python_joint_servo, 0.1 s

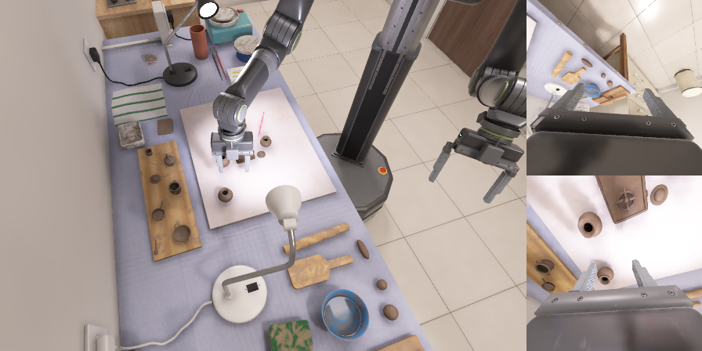R joints 28 12 59 16 -79 -30, 590 -288 834, 13 5 -99, -50 87 -2, 65. L joints 4 6 120 5 -93 4, 483 254 983, 50 0 -87, 0 100 0, 110. Torso joints 869. Camera 1001 3 1558, -49 -23 -84, -45 89 1
right.servo_j([0.490, 0.214, 1.028, 0.273, -1.379, -0.521])
right.gripper.move(0.065)
left.servo_j([0.062, 0.109, 2.093, 0.091, -1.624, 0.070])
left.gripper.move(0.110)
torso.move(0.869)

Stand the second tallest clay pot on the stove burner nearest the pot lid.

right.servo_j([0.504, 0.223, 0.983, 0.321, -1.248, -0.448])
